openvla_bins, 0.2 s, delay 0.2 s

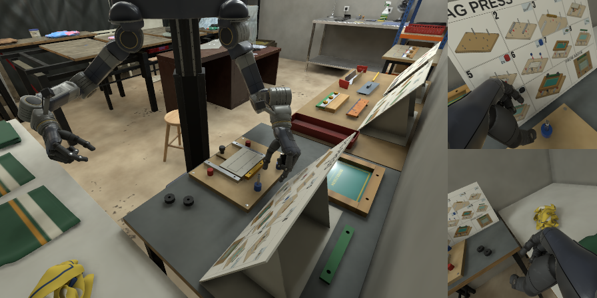R -428 13 722, 82 42 38, 8 57 -82, 25, tips 15 19 124, 15 74 125, 7 44 74, -10 40 66, -22 39 60. L 153 70 713, -37 88 29, -57 -46 68, 34, tips 15 -13 125, 16 -82 126, 6 -43 80, -10 -39 69, -21 -39 61. Base. Camera 561, -1 -82 -58

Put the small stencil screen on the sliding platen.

128 128 128 128 128 128 65 128 128 128 128 128 128 128 128 128 128 128 128 128 128 128 128 128 128 128 128 128 255 128 129 128 129 128 128 128 126 128 128 112 128 125 96 126 128 128 128
